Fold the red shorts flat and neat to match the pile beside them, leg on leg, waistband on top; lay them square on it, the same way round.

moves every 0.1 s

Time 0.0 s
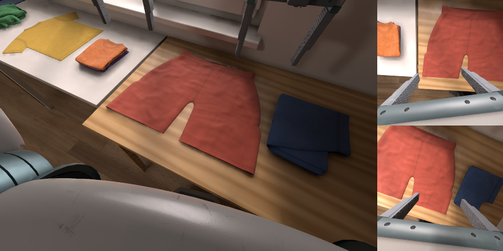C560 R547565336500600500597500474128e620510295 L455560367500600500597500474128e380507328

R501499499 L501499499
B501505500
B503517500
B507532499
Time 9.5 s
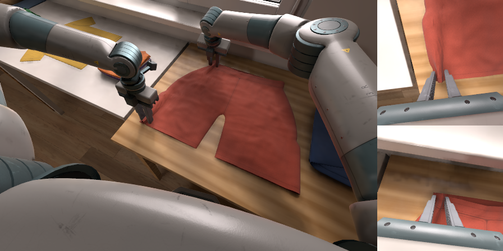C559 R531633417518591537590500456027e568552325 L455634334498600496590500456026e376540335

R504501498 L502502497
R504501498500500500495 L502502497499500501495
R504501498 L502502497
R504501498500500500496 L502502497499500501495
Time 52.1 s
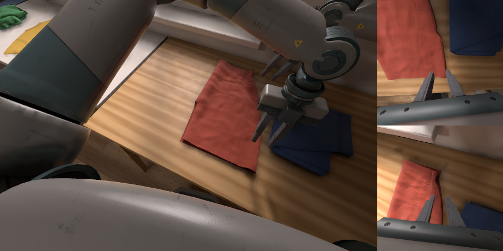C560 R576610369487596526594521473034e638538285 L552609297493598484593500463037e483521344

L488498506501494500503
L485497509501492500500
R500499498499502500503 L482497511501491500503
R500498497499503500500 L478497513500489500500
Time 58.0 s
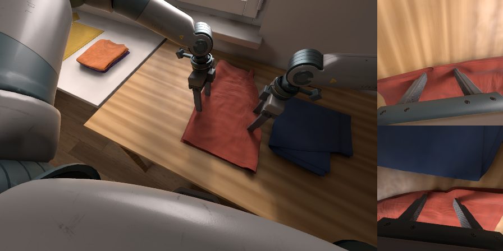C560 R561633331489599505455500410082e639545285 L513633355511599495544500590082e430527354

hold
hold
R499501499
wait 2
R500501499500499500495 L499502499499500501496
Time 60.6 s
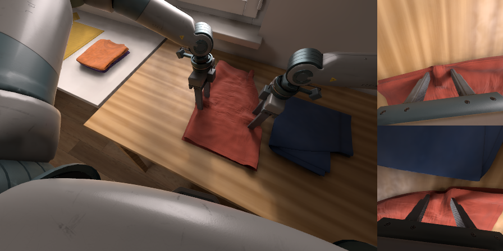C559 R561633331489599505456500410063e639544285 L513633355511599495545499590063e430527355

hold
hold
R500502499500500500495 L499502499499500501495
hold
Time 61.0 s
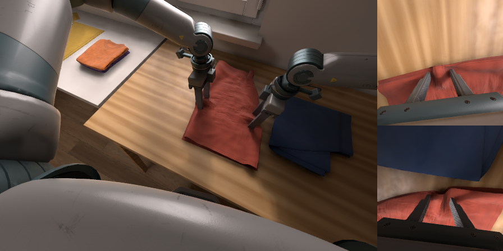C559 R561633331489599505456500410059e639544285 L513633355511599495545499589059e430527354

R500502500500500499497 L499502499499500500497
hold
hold
hold
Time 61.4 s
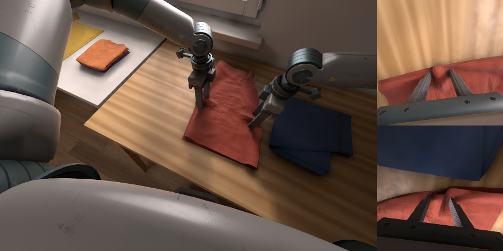C559 R561633331489599505456500410057e639544286 L514633355512599495545499589057e430527355

R500502499501500500496 L499502498500500501496
hold
hold
hold
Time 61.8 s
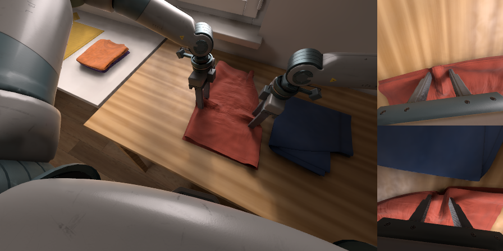C559 R561633331489599505456500410053e639544285 L514633355511599496545499589053e430527354

R500502499500500500495 L498502499499500500495
hold
hold
hold
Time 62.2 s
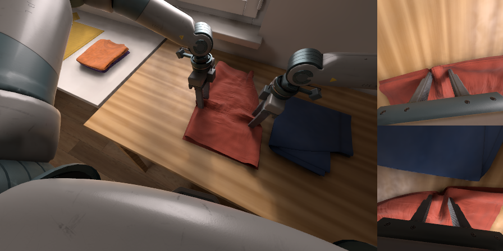C559 R561633331489599505456500410049e639544285 L513633355511599495545499589049e430527355

R500502499500500500494 L499502498499499501494
hold
hold
L498502499500500500500
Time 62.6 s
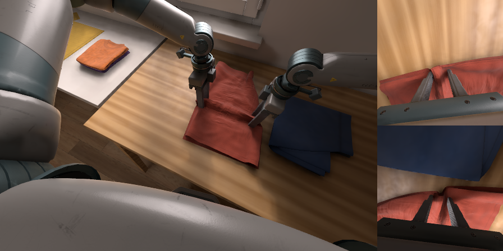C559 R561633331489599505456500410044e639544285 L514633355511599495544500590044e430527354

R500502500501500500495 L498502499500500500494
hold
R500502499500500500497
R500502499500500500494 L499502499499500500495
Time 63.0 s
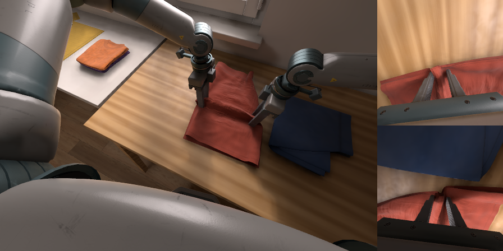C559 R561633331489599505456500410034e639544285 L513633355511599495544499590034e430527355

hold
hold
hold
R500502499500500499494 L498502498500500501494
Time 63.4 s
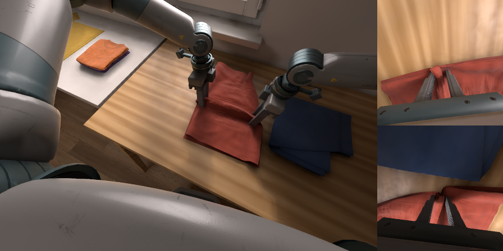C559 R561633331489599505456500410028e639544285 L514633355512599495544499590029e430527355

hold
hold
hold
R500502499500500500495 L499502499499500500494
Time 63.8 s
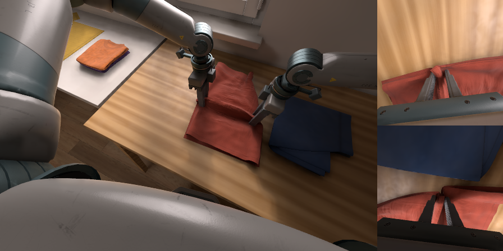C559 R561633331489599505456500410024e639544286 L513633355511599496544499590025e430527354

hold
R500502499500500500497
hold
R500502499500500500496 L498502499500500501494
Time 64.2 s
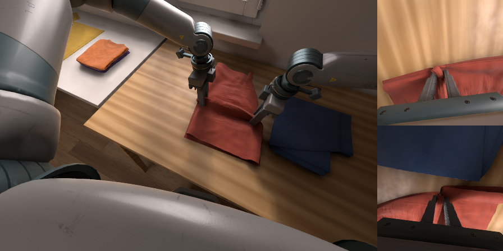C559 R561633331489599505456500410019e639544285 L514632355511599495544499590020e430527355

hold
R500502499500500500494 L498502498499500500493
L498502498499500500500
hold
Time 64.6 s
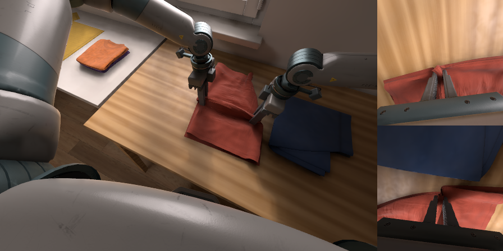C559 R561633331489599505456500410015e639544285 L513632355511599495544499590016e430527354

hold
R500502499500501500492 L499503499500500501492
R500502499500501500492 L498503499500500501492
R499503499500500500494 L498503499499500501493
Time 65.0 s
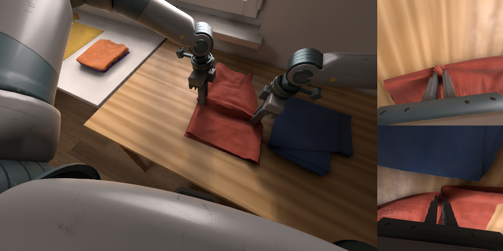C559 R561633331489599505456500410012e639544285 L514632355511599496544499590013e430527355

R499503499500500500494 L498503499499500500493
R499502499500500500494 L498503498499500500494
L498503498499500500494
L498504498499500501494
hold
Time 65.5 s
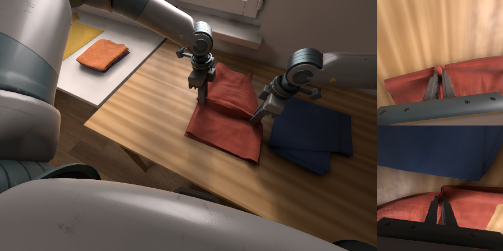C559 R561633331489599506456500410012e639544286 L513632355511599495544499590011e430527355

hold
hold
R500501498 L498502499
R500498498 L498500498
R500494498 L498496498e501495499
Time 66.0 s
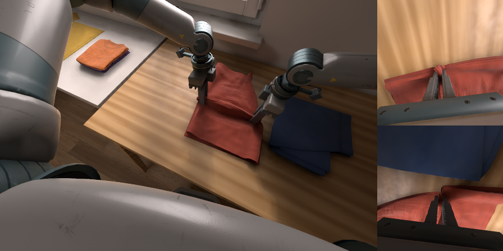C559 R561632331489599506456500410012e639544285 L513632355511599495544500590011e430527354

R499490499 L498491498e500494499
R499484499 L498486498500500500500e499491498
R499481499 L498482499
R500478499 L499478499
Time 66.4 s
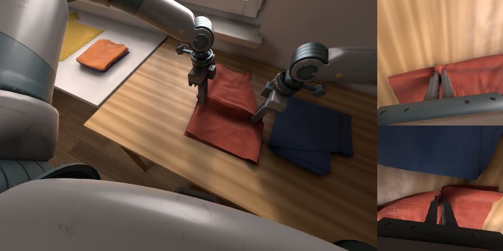C560 R561628331489599506456500410012e639542284 L513628354511599495544500590008e429524353

R500476499 L499475499
R500474499 L499474499
R500473498 L499473500
R500473498 L499473499
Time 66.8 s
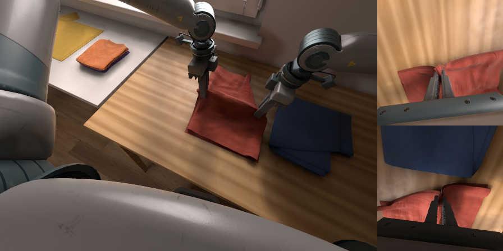C560 R561620331489599506456500410012e640537283 L513620354511599495544500590008e427519352

R500472499e500483497 L499472500
R500473499 L499473499
R500474499 L499474499
R500476499 L499476499
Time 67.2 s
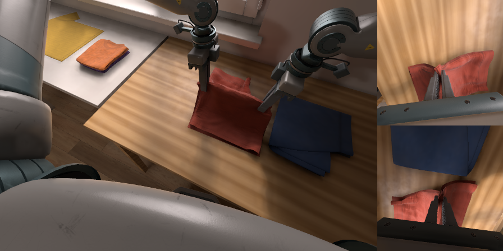C560 R561611331489599506456500410012e640532282 L513611354511599495544500590008e426514350

R500478499 L499478500
R500481499 L499481499e500490496
R500484499 L499484500
R500488499 L499488499
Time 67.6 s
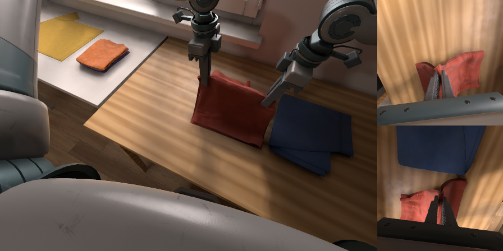C560 R562603331489599506456500410012e640528281 L513603354511599495544500590008e425510349

R500491499 L499492499
L499495500
hold
hold
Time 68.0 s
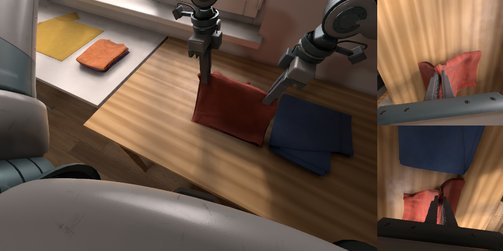C560 R562601331489599505456500410012e640527281 L513601355511599495544500590008e425509348

hold
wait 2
R500497499 L498498499
R500493499e499493501 L498493499e501496501
R500487499e499486501 L499487499e501489501
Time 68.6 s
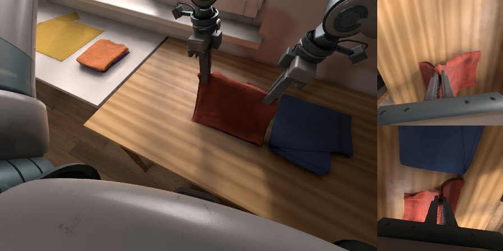C560 R562601331489599505456500410012e640527281 L513601354511599495544500590008e425510348

R499480499e499480502 L499479499e502482501
R499474499e499476501 L499474499e501478501
R500468499e499473501 L499468499e500474500
R500468499e499472501 L499468499e501473500
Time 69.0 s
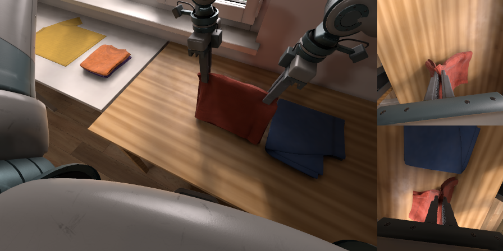C560 R562600331489599506456500410012e640527281 L513600354511599495544500590008e425510348

R500469499e499473501 L499469499e501474500
R500473499e499476501 L499473499e501477501
R500474499e499477501 L499474499e501478501
R499476499e499478501 L499475499e501478501
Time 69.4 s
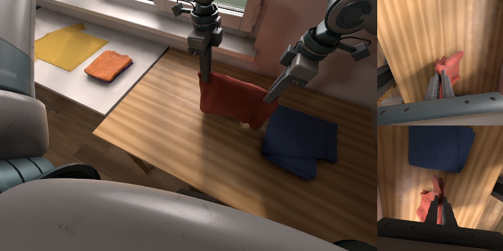C560 R562600331489599506456500410012e640527280 L513600354511599495544500590008e424509348

R499476498e499478501 L499476499e501479501
R499477498e499479501 L499477499e502480501
R500477498e500479501 L499478499e502481502
R500475499e500477501 L499475500e501478501
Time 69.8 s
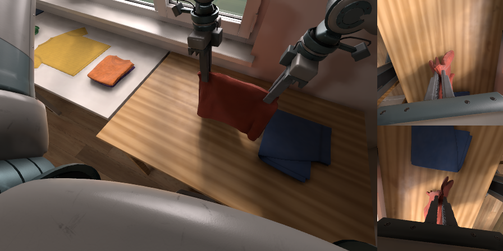C560 R562600331489599505456500410012e640527280 L513600354511599495544500590008e424509348

R500474499e499477502 L499474500e501477501
R499475499e499477502 L499475499e501477501
R499475499e499477502 L499475499e501478501
R499475499e499477501 L499475499e501478501
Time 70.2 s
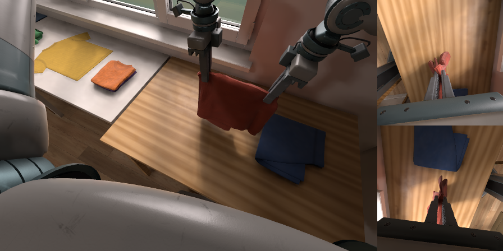C560 R561600331489599505456500410012e640527280 L513600354511599495544500590008e424509348

R500476499e500478501 L499476499e501479501
R500479498e500479502 L499478499e502480502
R500484498e500482502 L499483499e502483503
R500490499 Le502490502
